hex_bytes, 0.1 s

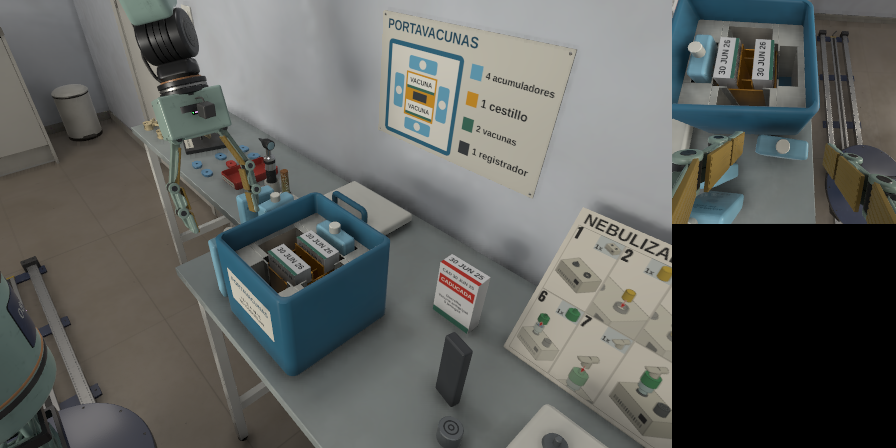R -237 512 736, 21 93 -31, -84 0 -55, 116. Camera 712, -1 59 80, 100 2 0

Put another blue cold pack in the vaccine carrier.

7F47FE86A800800800577
